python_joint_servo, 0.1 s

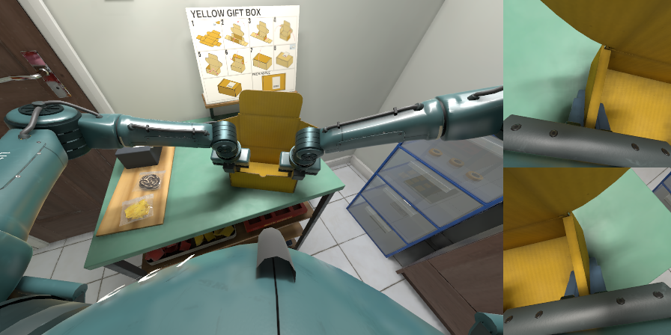R joints 103 24 -124 105 71 -58 91, 493 -95 780, 36 -1 -93, -4 -100 0, 9. L joints 86 33 -102 104 61 -71 76, 502 104 781, 38 -1 -93, -4 -100 -1, 9. Torso joints 289. Base. Head 6 47. Camera 104 8 1217, 68 7 -73, 10 -100 0
right.servo_j([1.804, 0.419, -2.159, 1.825, 1.243, -1.008, 1.583])
right.gripper.move(0.009)
left.servo_j([1.500, 0.567, -1.779, 1.817, 1.069, -1.243, 1.335])
left.gripper.move(0.009)
torso.move(0.289)
base.move(0.000, 0.000, 0.000)
head.move(0.100, 0.822)

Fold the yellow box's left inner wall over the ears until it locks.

right.servo_j([1.788, 0.412, -2.167, 1.817, 1.225, -0.997, 1.594])
right.gripper.move(0.008)
left.servo_j([1.471, 0.550, -1.798, 1.791, 1.047, -1.222, 1.349])
left.gripper.move(0.007)
torso.move(0.287)
